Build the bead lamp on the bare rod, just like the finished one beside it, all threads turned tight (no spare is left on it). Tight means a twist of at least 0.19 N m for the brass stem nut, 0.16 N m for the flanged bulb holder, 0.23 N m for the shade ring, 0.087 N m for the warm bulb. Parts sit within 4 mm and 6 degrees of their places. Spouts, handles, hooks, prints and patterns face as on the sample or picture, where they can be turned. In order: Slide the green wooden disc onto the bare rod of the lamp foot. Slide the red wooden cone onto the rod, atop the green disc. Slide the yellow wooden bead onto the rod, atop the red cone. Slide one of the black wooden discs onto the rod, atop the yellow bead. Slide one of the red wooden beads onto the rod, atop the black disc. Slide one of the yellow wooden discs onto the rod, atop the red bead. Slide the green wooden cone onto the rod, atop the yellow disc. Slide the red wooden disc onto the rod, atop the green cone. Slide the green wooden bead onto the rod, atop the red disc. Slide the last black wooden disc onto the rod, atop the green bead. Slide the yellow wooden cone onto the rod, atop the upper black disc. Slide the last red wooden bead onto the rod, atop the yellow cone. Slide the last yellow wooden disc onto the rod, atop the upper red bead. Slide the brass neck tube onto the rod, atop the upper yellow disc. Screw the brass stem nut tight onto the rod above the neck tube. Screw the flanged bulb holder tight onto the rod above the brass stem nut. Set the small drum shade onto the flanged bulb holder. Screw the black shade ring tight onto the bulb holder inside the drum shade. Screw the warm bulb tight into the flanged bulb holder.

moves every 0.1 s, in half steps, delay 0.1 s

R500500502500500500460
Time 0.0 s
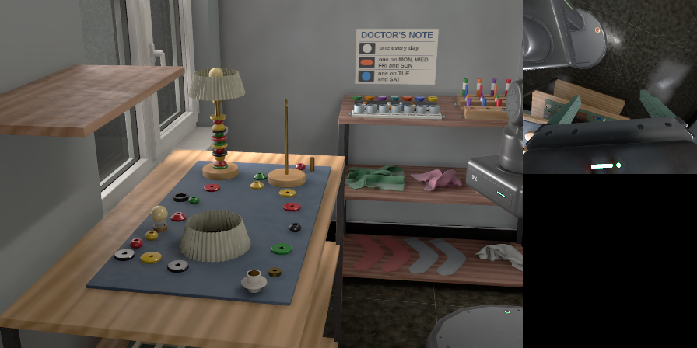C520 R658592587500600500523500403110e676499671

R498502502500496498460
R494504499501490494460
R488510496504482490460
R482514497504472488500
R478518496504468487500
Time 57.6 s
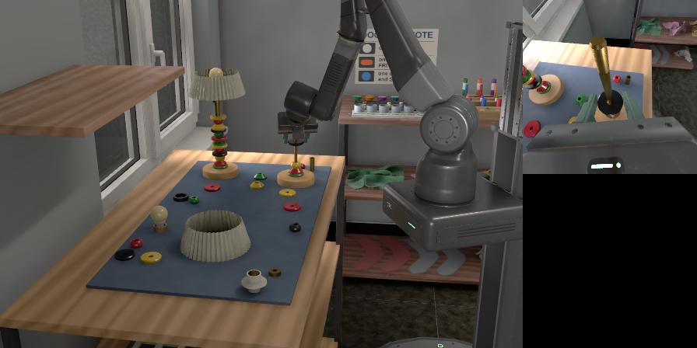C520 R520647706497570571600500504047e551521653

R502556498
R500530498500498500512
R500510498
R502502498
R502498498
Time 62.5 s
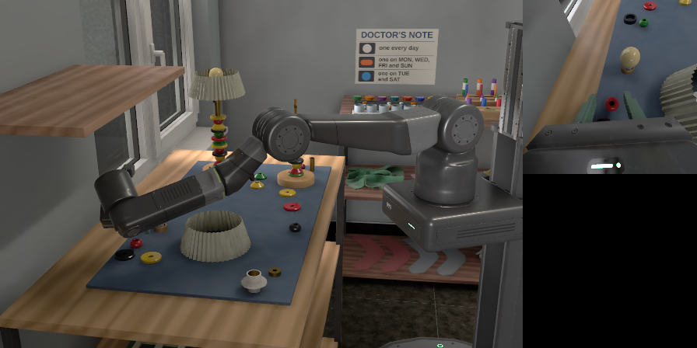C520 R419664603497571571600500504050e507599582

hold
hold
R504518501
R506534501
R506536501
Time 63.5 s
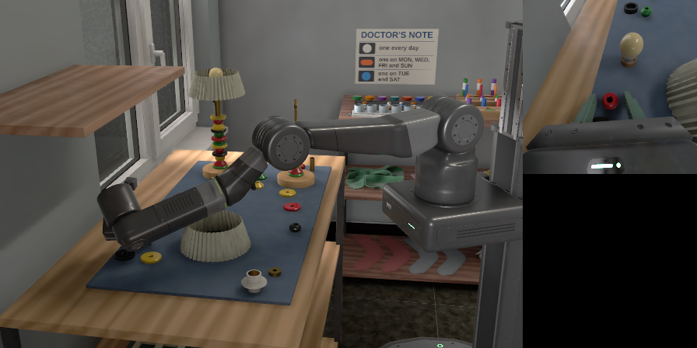C520 R420672603497571571600500504050e507604582

hold
hold
R504498501
hold
hold
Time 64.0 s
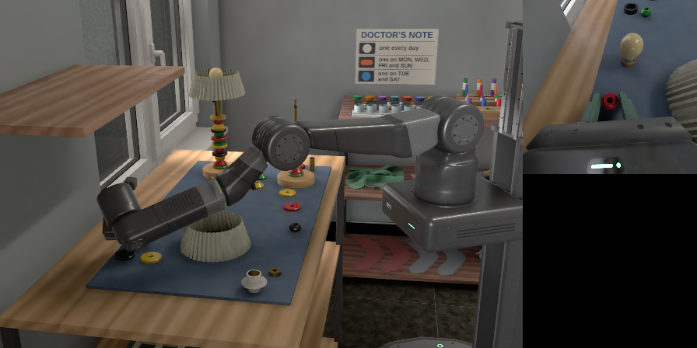C520 R420672603497571571600500504030e507604582

hold
hold
R505478505500500500495
R512454510500502500500
R532432524500506500500
R554424540500508500500
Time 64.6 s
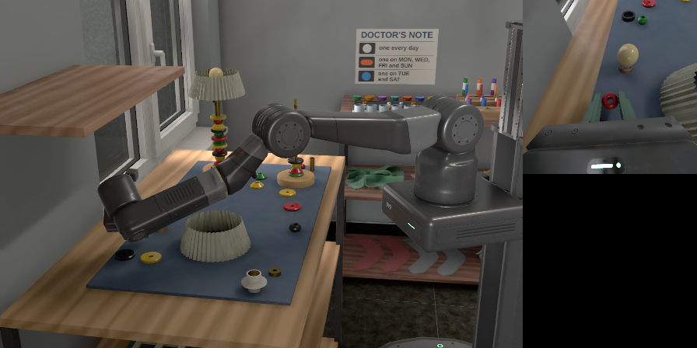C520 R423663606498570571600500502030e508591583

R570426552500508500500
R577436560500506500500
R578446564500508500500
R580452568498508498500
R579456570500508498500
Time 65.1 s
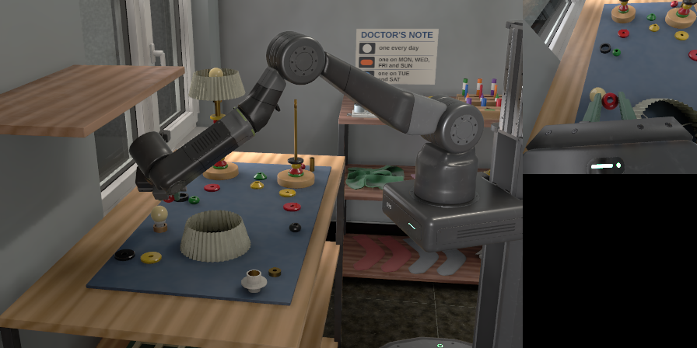C520 R443647622503571570600500496030e517555592

R579456570500508500500
R579458570500508500500
R579460572500508498500
R577462574500508498500
R577460574500508500500
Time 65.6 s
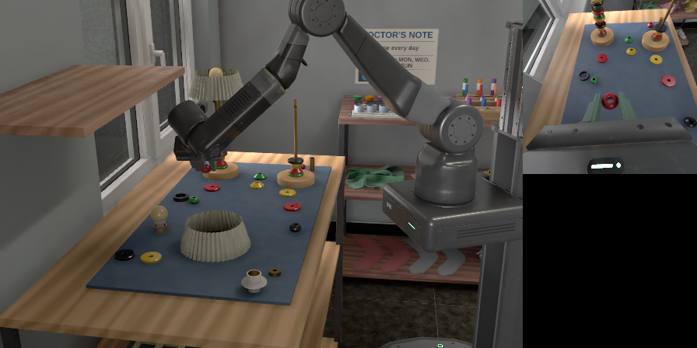C520 R467635644508571570599500488030e529535604

R577460574500508500500
R576460576500508500500
R574460575500508500500
R574460575502508500500
R574460575502508498500
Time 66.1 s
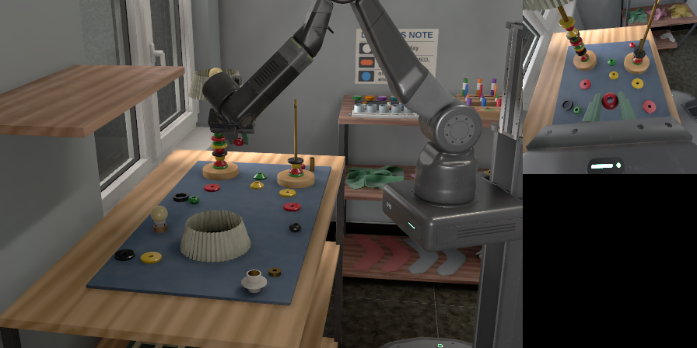C520 R485625663513571569598501481030e544520616

R574458575500508498500
R574458575500506500500
R572458575500506500500
R572458575500508500500
R571456575502508500500
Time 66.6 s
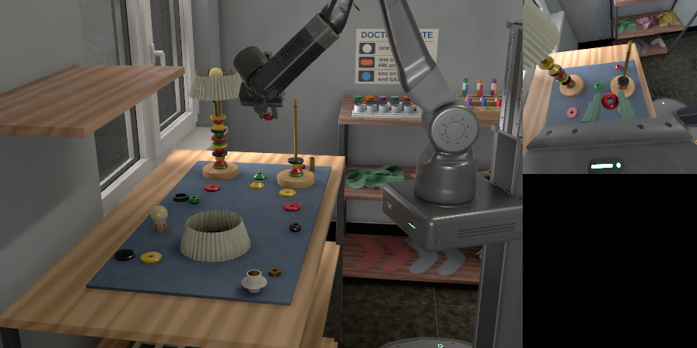C520 R507613687518571568597500474030e560511627

R568458568502508500500
R559464559
R542474542500504498500
R524482524
R510492510502502500500
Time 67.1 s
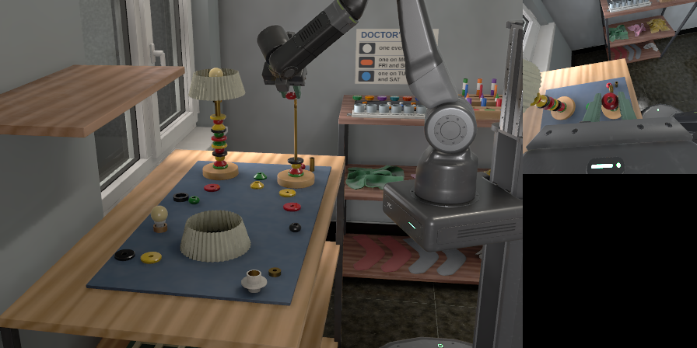C520 R519606699521571567596500470030e571506631

hold
hold
hold
R502498498
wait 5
R501500496
hold
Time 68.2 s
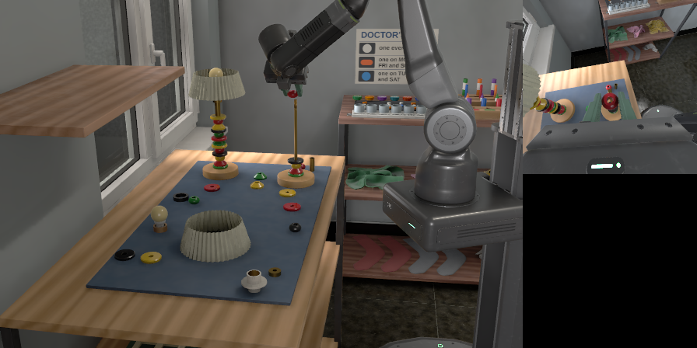C520 R519605699521571567595500470030e571506631

hold
hold
R508500515
R513502533
R513504533
R510506524
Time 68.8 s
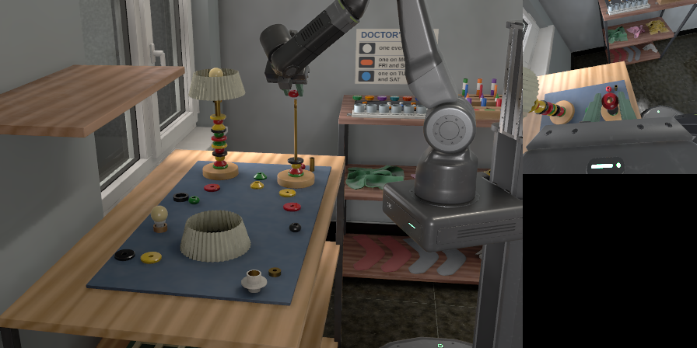C520 R520606703521571567595500470030e571506633

R506508513
R502512502
R500516498
R502522498
R502544498
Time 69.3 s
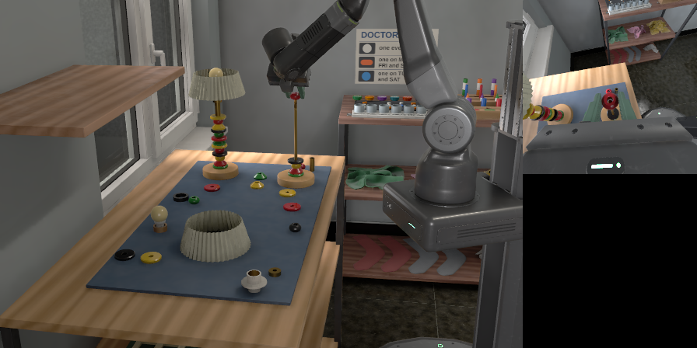C520 R521610706521571567595500470030e568508635

R500568498
R500588498
R502600498
R502604498
R500600498
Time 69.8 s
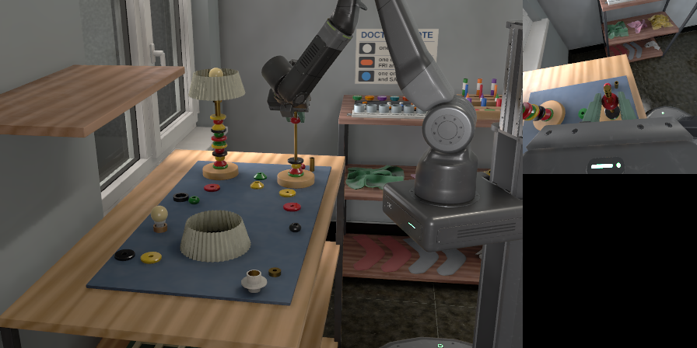C520 R521632706522570568595500470030e552517643

R502592498
R502578498
R502554498
R502528498500500500513
R503510496
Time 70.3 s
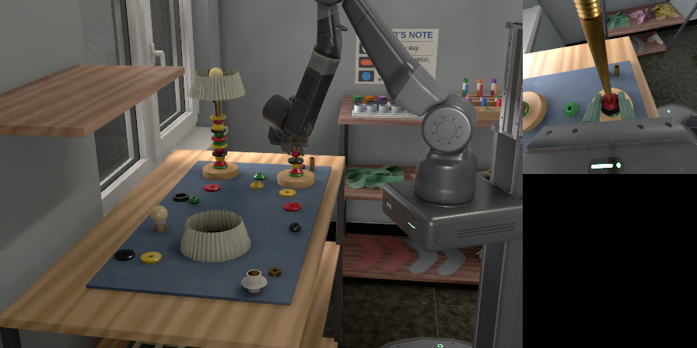C520 R521653706522571568595500470030e539529649

hold
hold
hold
hold
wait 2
R496494485
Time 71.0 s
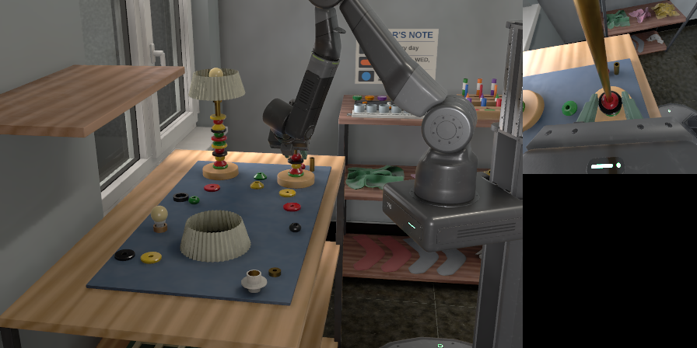C520 R521654706521571568595500470043e539529649

R493490470
R489494458
R487502447500502500523
R484522438500506500500
R481542434500506500500
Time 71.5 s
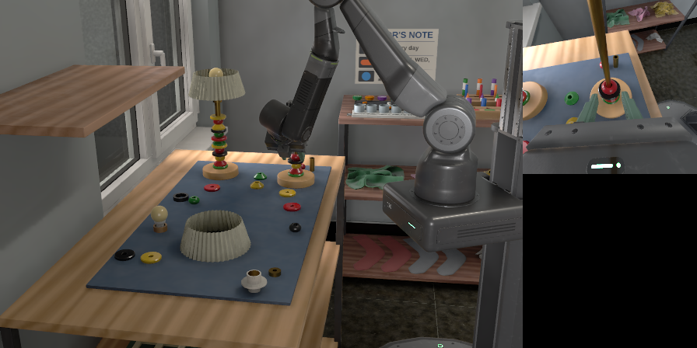C520 R518654695522571567595500469043e535530640

R484544440500506500500
R488536451500508500500
R494526466
R495516481
R499506492
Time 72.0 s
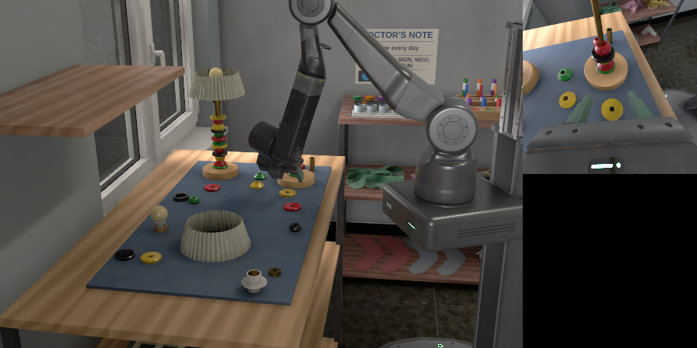C520 R514664682526570566593500464066e526537632

hold
hold
hold
R502498498500502500500
hold
hold
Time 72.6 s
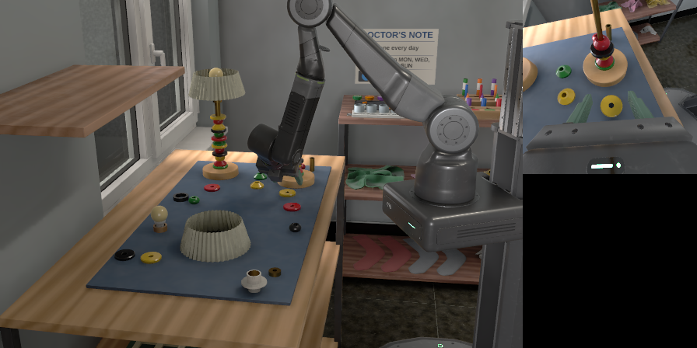C520 R514664682526570566593500463066e526537632

hold
hold
R502516498
R503534496
R503536496
R500526498
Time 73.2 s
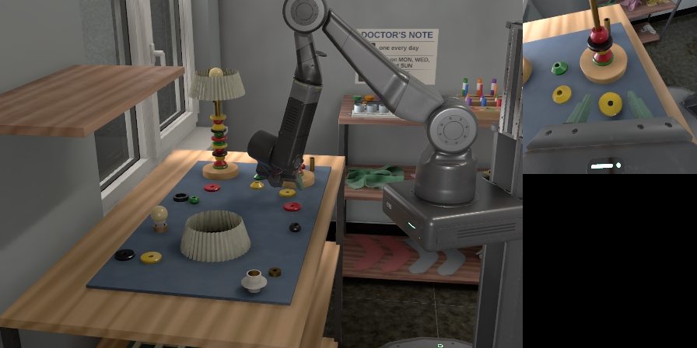C520 R514671681527570566593500463066e522542632

R502512500
R502502500
hold
R502498498500500500476
hold
hold
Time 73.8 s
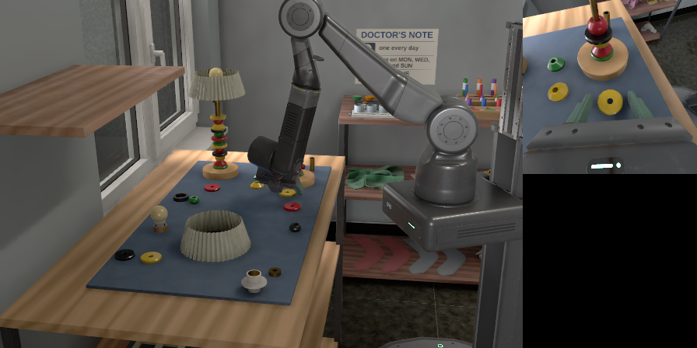C520 R514672681526570566593500463057e521543632

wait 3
R500500500500500502494
hold
hold
R502482500500500500500
R502462502500502500500
R503434505500506500500
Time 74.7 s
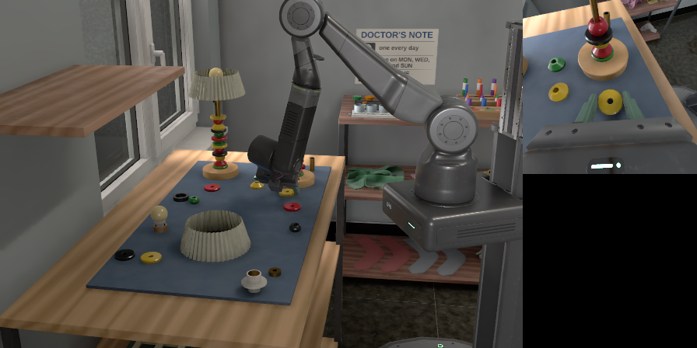C520 R514668682527571566593500462046e524540632

R503412509500508500500
R502402512500508500500
R502402514500508500500
R500402514500510500500
R501402516502510500500
